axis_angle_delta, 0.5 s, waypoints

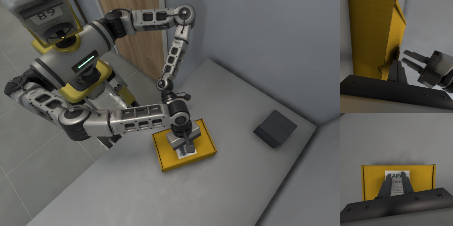R 606 5 116, 31 -13 -94, -36 -93 1, 26. L 533 54 99, 81 -53 -26, 21 -15 97, 0. Base. Camera 683 -156 785, -31 32 -90, 77 63 -4

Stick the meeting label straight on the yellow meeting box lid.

right position: 0.1 0.1 -2.8; rotation: 0.39 -0.81 -0.45 0.7
left position: 0.0 0.1 -0.3; gripper: 1.5
base: 0.0 0.0 0.0
